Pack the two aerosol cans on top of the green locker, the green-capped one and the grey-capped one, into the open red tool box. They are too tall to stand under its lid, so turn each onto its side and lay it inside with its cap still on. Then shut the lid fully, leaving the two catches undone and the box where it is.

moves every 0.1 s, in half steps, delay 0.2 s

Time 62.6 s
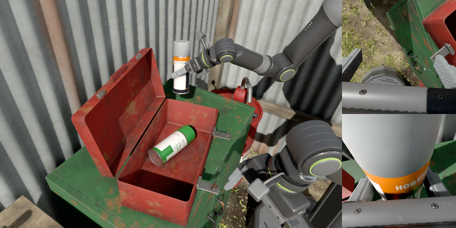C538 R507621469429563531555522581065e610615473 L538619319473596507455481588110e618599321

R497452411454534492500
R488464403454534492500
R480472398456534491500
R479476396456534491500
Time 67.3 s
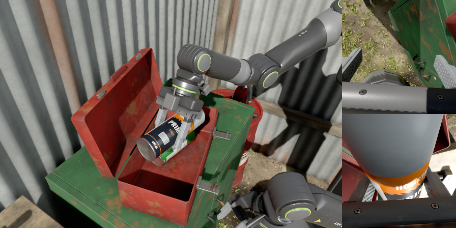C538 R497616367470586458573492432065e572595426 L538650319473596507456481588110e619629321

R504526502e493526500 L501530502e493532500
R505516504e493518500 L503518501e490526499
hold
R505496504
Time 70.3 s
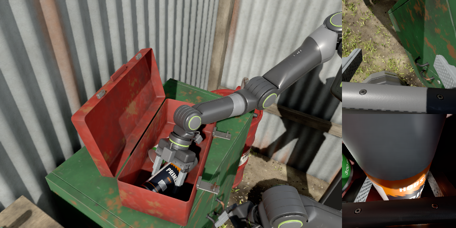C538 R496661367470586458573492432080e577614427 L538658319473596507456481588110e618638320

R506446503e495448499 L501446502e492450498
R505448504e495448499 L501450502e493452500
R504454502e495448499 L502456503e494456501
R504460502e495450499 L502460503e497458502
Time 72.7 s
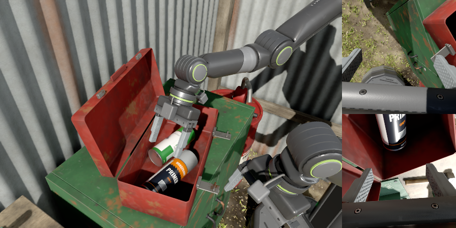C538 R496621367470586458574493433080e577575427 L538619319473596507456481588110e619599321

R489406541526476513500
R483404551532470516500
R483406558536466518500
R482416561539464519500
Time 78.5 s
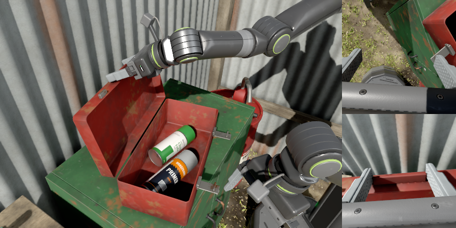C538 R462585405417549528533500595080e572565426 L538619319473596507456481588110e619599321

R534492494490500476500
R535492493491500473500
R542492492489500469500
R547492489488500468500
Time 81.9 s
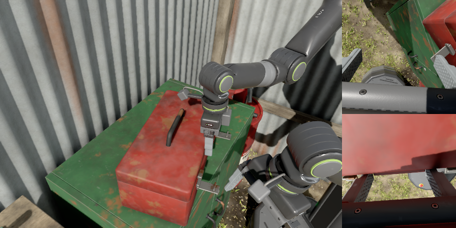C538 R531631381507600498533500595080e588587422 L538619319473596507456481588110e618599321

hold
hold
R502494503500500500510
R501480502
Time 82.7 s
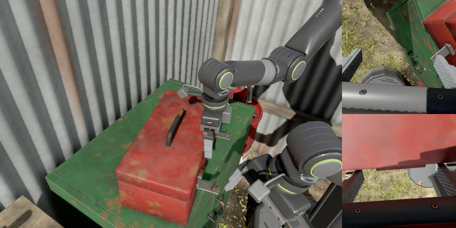C538 R531627380509600497533500595110e587586422 L538619319473596507456481588110e619599321

R488416468
R490418467
R491422468
R492434475
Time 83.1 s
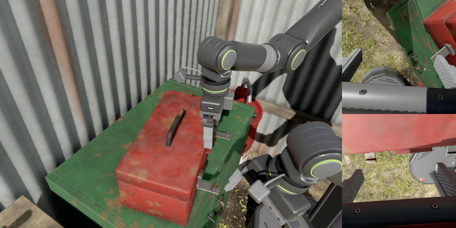C538 R528610373509600497532500595110e582574418 L538619319473596507456481588110e619599321

R494450482
R500474493
hold
hold
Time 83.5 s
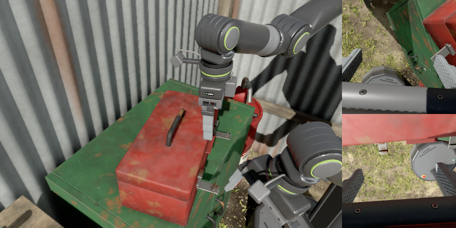C538 R526597367509600498532500595110e577560414 L538619319473596507455481588110e619599321

hold
hold
R504498507
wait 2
R505500504
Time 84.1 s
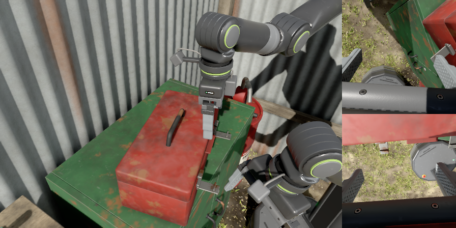C538 R525597367509600497533500595110e577559414 L538619319473596507456481588110e619599321

hold
hold
hold
hold
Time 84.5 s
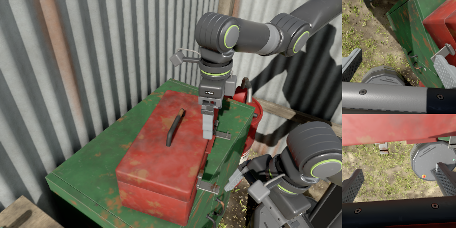C538 R525597367509600497533500595110e577559414 L538619319473596507456481588110e619599321

hold
hold
hold
hold
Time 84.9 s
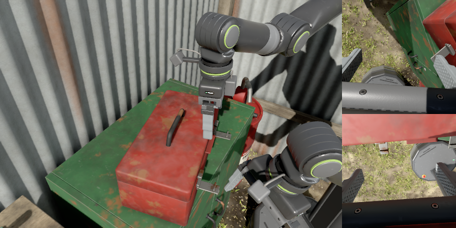C538 R525597367509600497533500595110e577559414 L538619319473596507455481588110e619599321

hold
hold
hold
hold
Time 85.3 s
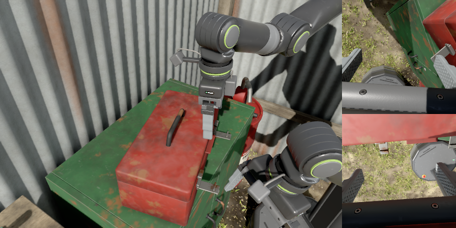C538 R525597367509600497533500595110e577559414 L538619319473596507456481588110e619599321

done
